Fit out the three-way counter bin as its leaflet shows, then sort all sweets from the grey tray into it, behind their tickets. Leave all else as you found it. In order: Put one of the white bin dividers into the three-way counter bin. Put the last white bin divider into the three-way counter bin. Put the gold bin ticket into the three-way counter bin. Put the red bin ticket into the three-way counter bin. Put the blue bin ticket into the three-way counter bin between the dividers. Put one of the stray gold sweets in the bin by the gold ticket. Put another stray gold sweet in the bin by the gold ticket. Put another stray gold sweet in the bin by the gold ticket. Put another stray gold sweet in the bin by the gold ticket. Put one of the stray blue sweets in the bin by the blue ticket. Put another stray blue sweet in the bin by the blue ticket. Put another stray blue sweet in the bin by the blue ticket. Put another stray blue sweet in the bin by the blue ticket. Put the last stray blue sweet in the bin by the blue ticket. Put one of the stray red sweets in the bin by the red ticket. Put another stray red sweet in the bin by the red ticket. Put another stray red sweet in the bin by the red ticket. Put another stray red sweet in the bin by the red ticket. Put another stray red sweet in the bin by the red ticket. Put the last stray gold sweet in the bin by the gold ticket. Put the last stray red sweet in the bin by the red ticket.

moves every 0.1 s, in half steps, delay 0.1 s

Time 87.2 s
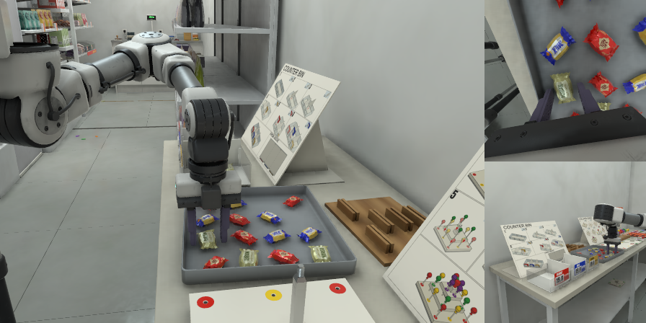C520 R484595404500600499598500521046e445518484

hold
R500500500500500500485
hold
hold
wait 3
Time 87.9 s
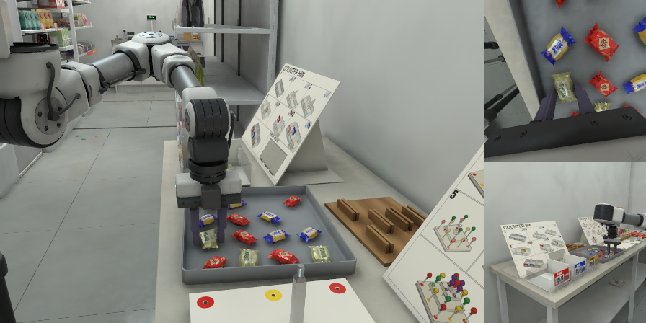C520 R484595404500600499598500521035e445518484

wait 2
R499480502
R499456506
R496434523
R493428541
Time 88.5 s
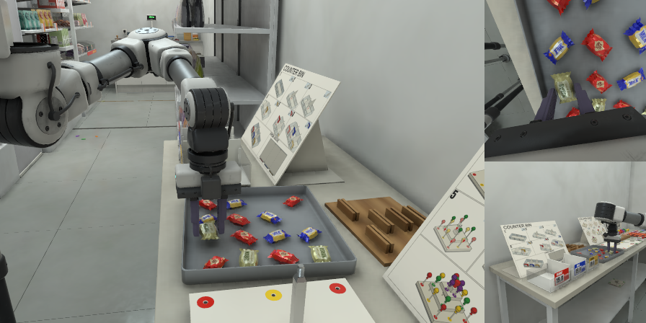C520 R484587406501600499598500521035e441514485

R489440568502502501500
R487460588e398504527
R483480602499502502500e388518524
R483494606e389522518
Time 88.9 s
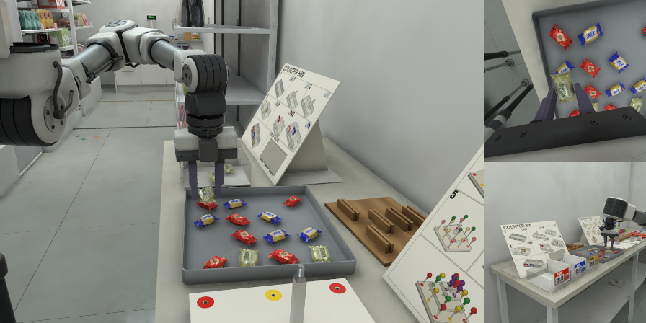C520 R481578423500600499598500520035e420514490

R483500606502502501500e399520510
R481502606
R483500606502502501500
R483500606
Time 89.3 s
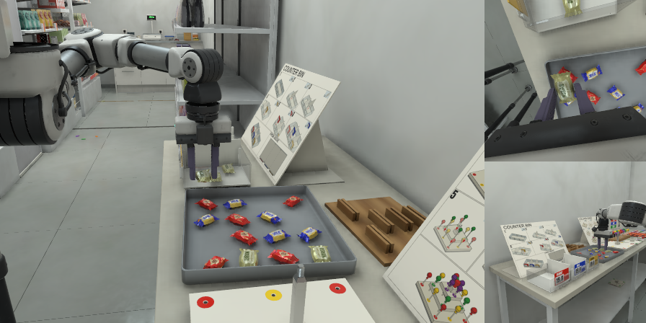C520 R478578446500600499598500519035e400518491

R483500606500502500500
R483500606
R483500606
R483504606502502501500
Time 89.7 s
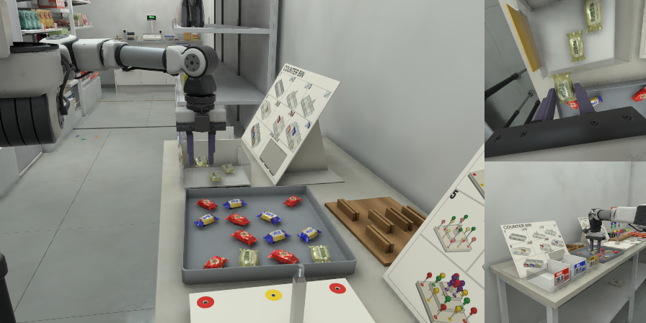C520 R474578468500600499598500518035e387521490

R482514604
R483528597
R488550576
R491568553503502499500
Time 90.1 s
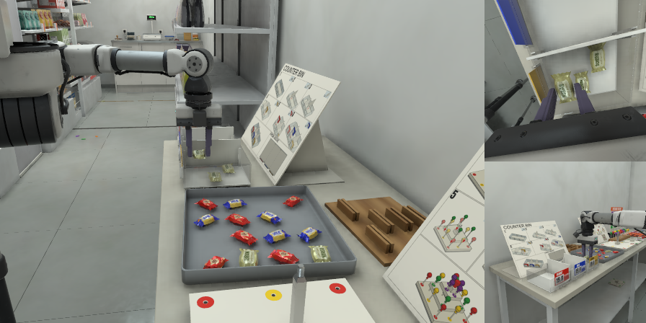C520 R471584488500600499599500517035e381526489

R496566529
R500550511
R501528503
hold
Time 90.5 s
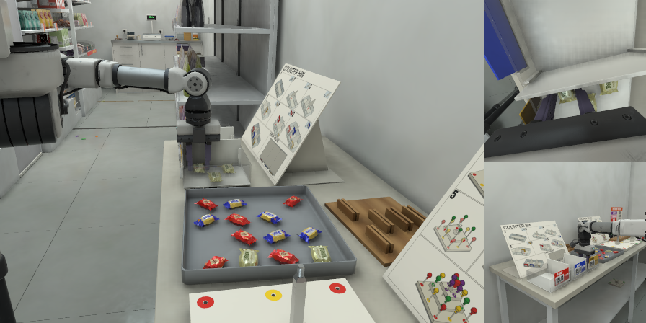C520 R471594492500600500599500516035e380531489

hold
R501500498500500500510
R501500498500500500506
hold
hold
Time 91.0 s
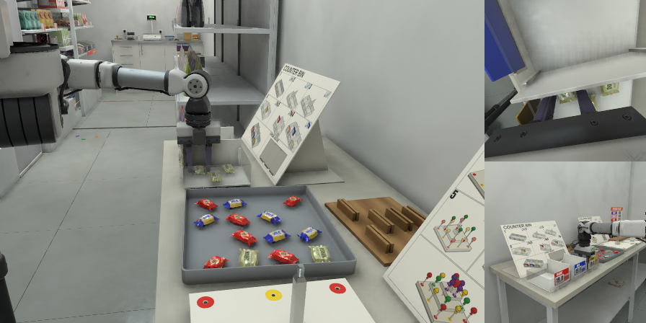C520 R471595491500600500599500516041e380531489

R500496500
R500480500
R502458496
R509436484
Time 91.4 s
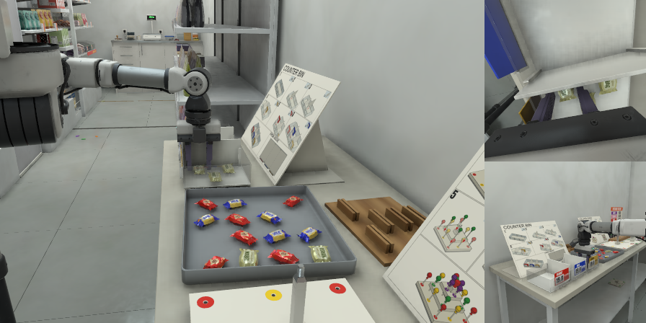C520 R471590491500600500599500516041e380529489

R521424468
R537436447499502502500
R548456427499504502500
R556482415500504500500
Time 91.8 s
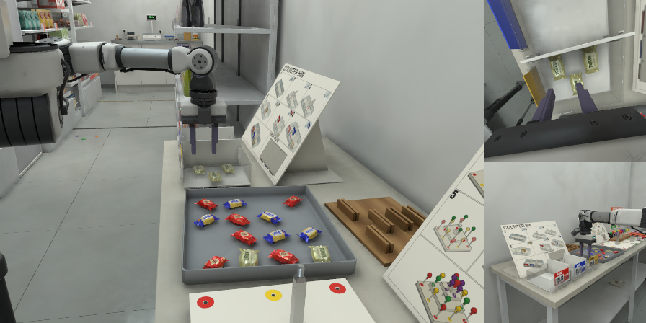C520 R478577481500600500599500515041e388521490

R557498412498504499500
R558506410498504499500
R558508410500506500500
R558508410
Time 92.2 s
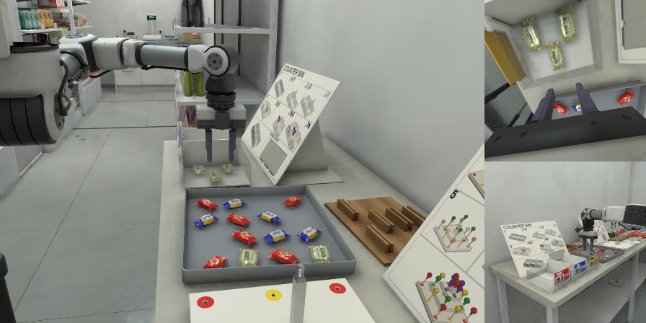C520 R489578462500600500599500511041e405519492

R560508411500504500500
R560508411498504499500
R557508412498504499500
R557508412500504500500
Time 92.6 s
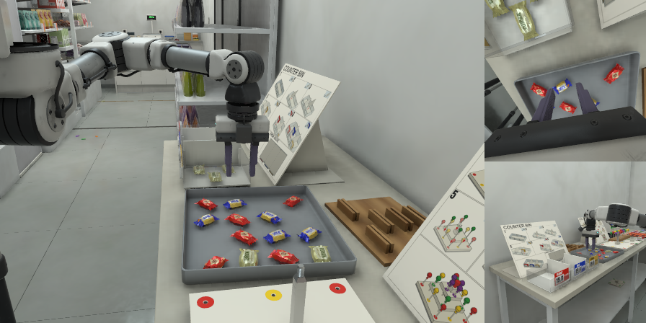C520 R502580443499600500600501509041e425518491

R558508410501504498500
R558508410499504497500
R558508410498506499500e597510465
R559508412e598512456
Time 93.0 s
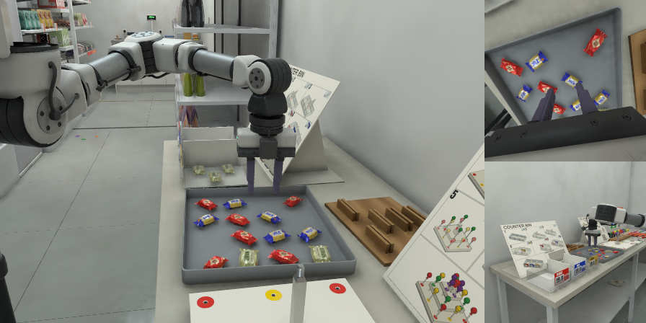C520 R514581424500600500600500505041e446519484

R560508411500504500500
R558508410501504498500
R557508412501504498500
R556508415499504497500
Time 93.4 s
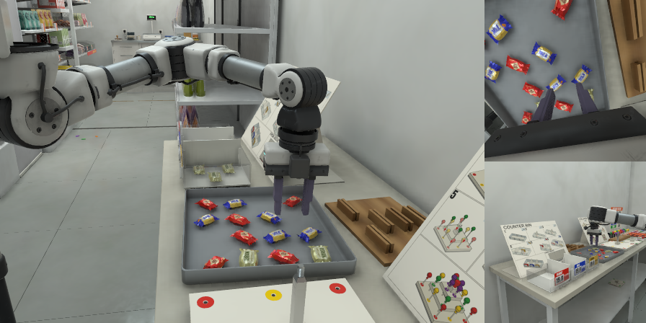C520 R526583405499600500600501503041e465520472

R550510424498504499500
R536516444
R522522466500502500500
R510518487
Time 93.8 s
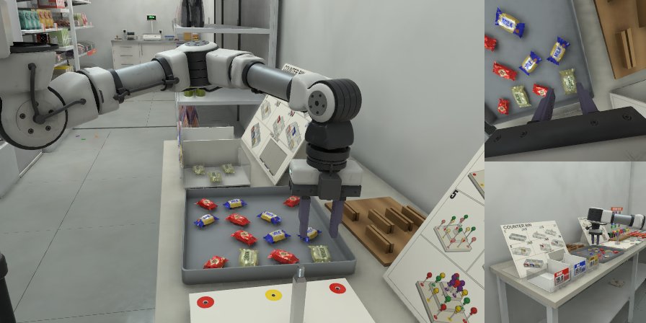C520 R533586393499600500600501501041e476522462

hold
R500500500
hold
R500502500501500498505
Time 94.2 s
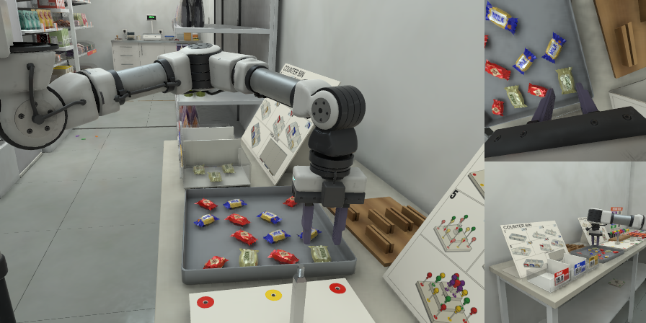C520 R534587392499600500600501500041e476523462

R502516501501504498500
R503530503501506498500
R504538502
R502538501500502500500
